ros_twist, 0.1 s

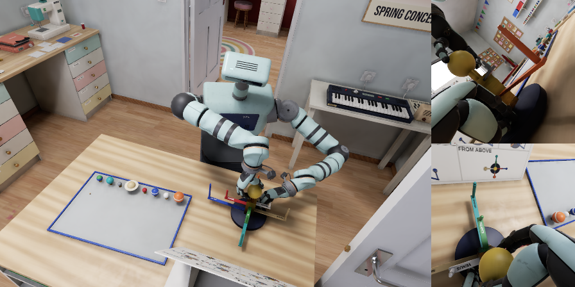R 558 7 152, -9 57 -81, 14 -80 -58, 45, tips 12 9 105, 21 66 105, 6 67 105. L 536 59 28, 22 -51 -83, -32 77 -55, 0, tips 12 -38 99, 21 -40 105, 4 -40 103. Base. Camera 1120 -212 888, -74 9 -67, 6 100 7

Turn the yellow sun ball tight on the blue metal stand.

right_twist: {linear: {x: 0.000, y: 0.000, z: 0.000}, angular: {x: 0.00, y: 0.03, z: 0.19}}
right_gripper: {position: 0.046}
right_thumb: {thumb_x: 0.006, thumb_y: -0.014, thumb_z: 0.001}
right_index: {index_x: 0.000, index_y: 0.017, index_z: 0.001}
right_middle: {middle_x: 0.000, middle_y: 0.017, middle_z: 0.002}
left_twist: {linear: {x: 0.000, y: 0.000, z: 0.000}, angular: {x: 0.00, y: 0.00, z: 0.00}}
left_gripper: {position: 0.000}
left_thumb: {thumb_x: 0.000, thumb_y: 0.000, thumb_z: 0.000}
left_index: {index_x: 0.000, index_y: 0.000, index_z: 0.000}
left_middle: {middle_x: 0.000, middle_y: 0.000, middle_z: 0.000}
cmd_vel: {linear: {x: 0.000, y: 0.000}, angular: {z: 0.00}}
